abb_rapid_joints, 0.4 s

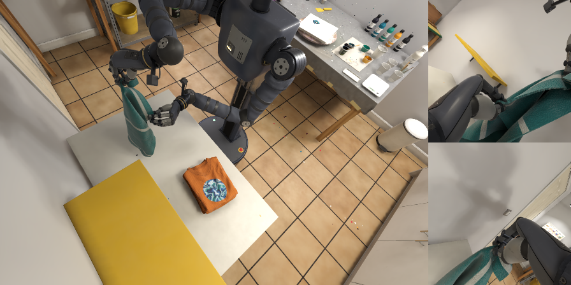R joints 111 3 -97 77 55 -113 106, 623 -43 522, 27 -27 -92, 65 -66 38, 0, tips 14 37 125, 22 52 126, 5 52 127, -13 47 122, -28 49 110. L joints 13 0 -47 97 -84 -66 157, 574 12 342, 95 -32 4, -30 -92 -24, 0, tips 14 -41 124, 22 -52 126, 6 -52 126, -13 -47 122, -28 -49 110. Torso joints 827. Base. Camera 731 473 1040, -37 -27 -89, -77 62 13
T_ROB_R: MoveAbsJ [110.6,3.2,-97.2,77.4,55.4,-113.1,106.2], vmax, fine, tool0;
T_ROB_R: g_MoveTo 0.0;
T_ROB_R: Set_thumb [14.4,37.4,124.9];
T_ROB_R: Set_index [22.4,52.4,126.3];
T_ROB_R: Set_middle [4.7,51.8,126.9];
T_ROB_R: Set_ring [-12.6,46.9,121.6];
T_ROB_R: Set_little [-27.9,48.5,109.5];
T_ROB_L: MoveAbsJ [13.3,-0.4,-47.4,96.8,-84.2,-65.6,157.2], vmax, fine, tool0;
T_ROB_L: g_MoveTo 0.0;
T_ROB_L: Set_thumb [13.6,-41.2,124.1];
T_ROB_L: Set_index [22.2,-51.7,126.0];
T_ROB_L: Set_middle [6.0,-51.8,125.6];
T_ROB_L: Set_ring [-12.6,-47.1,122.0];
T_ROB_L: Set_little [-27.9,-48.9,109.5];
Set_torso [826.7];
Set_base [0.0,0.0,0.0];

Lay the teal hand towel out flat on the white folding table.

T_ROB_R: MoveAbsJ [115.4,11.7,-102.2,90.7,56.2,-103.6,105.8], vmax, fine, tool0;
T_ROB_R: Set_thumb [19.9,78.6,102.7];
T_ROB_R: Set_index [17.7,26.8,113.4];
T_ROB_R: Set_middle [5.2,37.2,119.1];
T_ROB_R: Set_ring [-12.6,46.8,121.6];
T_ROB_L: MoveAbsJ [13.6,5.2,-47.4,105.1,-77.2,-59.5,142.3], vmax, fine, tool0;
T_ROB_L: Set_thumb [20.8,-79.1,102.3];
T_ROB_L: Set_index [18.4,-27.9,114.0];
T_ROB_L: Set_middle [5.1,-39.9,119.1];
T_ROB_L: Set_ring [-12.6,-47.4,121.9];
T_ROB_L: Set_little [-27.7,-49.3,109.5];
Set_torso [825.5];
Set_base [-0.1,0.0,0.0];
